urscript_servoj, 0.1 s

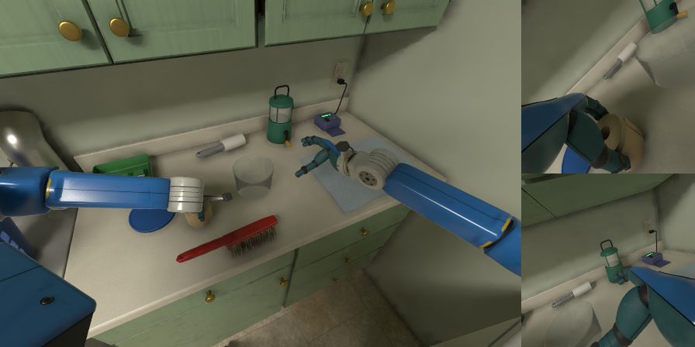R joints 51 49 -54 97 54 -25 88, 654 -7 174, 5 87 -50, 100 -6 0, 96, tips 15 -31 112, 21 124 112, 4 124 113. L joints 55 73 -76 127 -149 85 -70, 509 276 57, 7 5 -100, -82 -56 -8, 69, tips 15 -4 125, 21 -89 125, 4 -87 125. Torso joints 704. Base. Camera 135 15 589, 71 13 -69, 18 -98 0
servoj([0.8865, 0.8548, -0.9454, 1.7011, 0.9374, -0.4447, 1.5308]) # right
rq_move(0) # right
set_thumb([0.015, -0.031, 0.112]) # right
set_index([0.021, 0.124, 0.112]) # right
set_middle([0.004, 0.124, 0.113]) # right
servoj([0.9537, 1.2671, -1.3247, 2.2119, -2.6047, 1.4900, -1.2170]) # left
rq_move(71) # left
set_thumb([0.015, -0.004, 0.125]) # left
set_index([0.021, -0.089, 0.125]) # left
set_middle([0.004, -0.087, 0.125]) # left
set_torso([0.704])
set_base([0.000, 0.000, 0.0000])

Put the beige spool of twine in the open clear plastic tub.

servoj([0.9584, 1.2723, -1.3207, 2.2170, -2.5971, 1.4930, -1.2201]) # left
rq_move(109) # left
set_thumb([0.016, -0.024, 0.124]) # left
set_index([0.020, -0.075, 0.125]) # left
set_middle([0.004, -0.079, 0.124]) # left
set_base([0.000, 0.000, -0.0001])
